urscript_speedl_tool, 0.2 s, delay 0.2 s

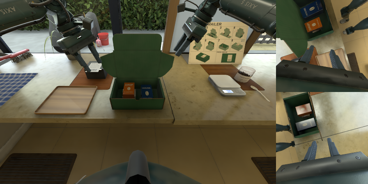R 179 191 492, -38 92 11, 6 -10 99, 35. L -182 214 406, 30 95 2, -52 18 -83, 52. Base. Head 0 42. Camera 1337, 0 67 74, 100 0 0

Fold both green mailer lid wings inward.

speedl(in_tool([0.000, 0.000, 0.000, 0.00, 0.00, 0.00]), a=5) # right
rq_move(174) # right
speedl(in_tool([-0.067, -0.154, -0.016, 0.11, 0.13, -0.83]), a=5) # left
rq_move(148) # left
set_base([0.000, 0.000, 0.00])
set_head([0.00, 0.00])
